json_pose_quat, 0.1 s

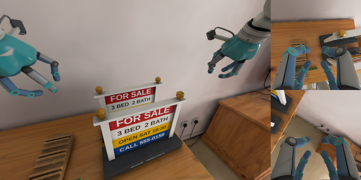R 457 -400 330, 47 -14 -87, -12 -99 10, 38, tips 0 -26 123, 25 0 123, 0 26 123, -26 0 123. L 446 168 328, 47 -13 -87, 62 -65 43, 38, tips 0 26 123, 26 0 123, 0 -25 123, -26 0 123. Base. Head -12 29. Camera 165 -18 441, 86 -18 -48, -20 -98 0
{"right": {"position": [0.457, -0.400, 0.330], "rotation": [0.061, 0.966, -0.046, 0.248], "gripper": 0.038, "thumb": [0.000, -0.026, 0.123], "index": [0.025, 0.000, 0.123], "middle": [0.000, 0.026, 0.123], "ring": [-0.026, 0.000, 0.123]}, "left": {"position": [0.446, 0.168, 0.328], "rotation": [0.157, 0.887, 0.386, 0.198], "gripper": 0.038, "thumb": [0.000, 0.026, 0.123], "index": [0.026, 0.000, 0.123], "middle": [0.000, -0.025, 0.123], "ring": [-0.026, 0.000, 0.123]}, "base": [0.000, 0.000, 0.000], "head": [-0.202, 0.501]}

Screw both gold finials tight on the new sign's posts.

{"done": true}
